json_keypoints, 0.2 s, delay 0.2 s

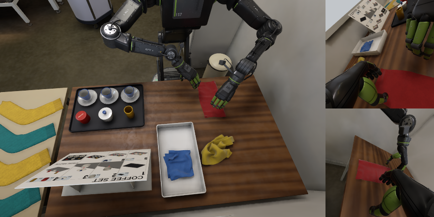R 422 -8 81, 6 10 -99, 52 85 11, 79, tips 15 1 124, 21 96 125, 4 95 125, -13 94 121, -28 95 107. L 558 127 75, -1 2 -100, -69 73 2, 53, tips 14 -13 124, 21 -81 125, 4 -81 125, -13 -82 122, -28 -84 110. Base. Camera 943 -223 802, -44 5 -90, 9 100 1
{"right": {"points": [414.9, -19.9, 200.6, 396.0, -50.5, 75.8, 447.5, 33.9, 86.9], "thumb": [14.8, 0.8, 124.1], "index": [20.8, 95.9, 125.2], "middle": [4.1, 94.6, 124.9], "ring": [-12.6, 94.4, 121.4], "little": [-27.5, 95.3, 106.9]}, "left": {"points": [559.5, 125.0, 195.0, 532.8, 153.3, 75.7, 582.6, 100.4, 74.2], "thumb": [14.5, -13.1, 124.2], "index": [21.2, -80.9, 125.5], "middle": [3.9, -80.8, 125.4], "ring": [-13.0, -81.7, 121.9], "little": [-28.0, -84.0, 109.6]}, "base": [0.0, 0.0, 0.000]}

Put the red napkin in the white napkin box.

{"right": {"points": [436.7, -21.0, 199.7, 413.0, -45.4, 76.7, 473.7, 16.6, 83.5], "thumb": [14.9, 10.3, 124.7], "index": [20.8, 90.7, 125.9], "middle": [4.1, 90.9, 125.1], "ring": [-12.6, 89.9, 121.4], "little": [-27.5, 91.5, 108.4]}, "left": {"points": [538.6, 143.7, 184.8, 504.1, 166.0, 65.1, 571.5, 122.1, 64.5], "thumb": [14.9, -8.7, 124.3], "index": [21.2, -84.2, 125.5], "middle": [3.8, -85.1, 125.4], "ring": [-12.7, -85.1, 121.9], "little": [-27.1, -87.4, 109.6]}, "base": [0.1, -0.2, 0.000]}
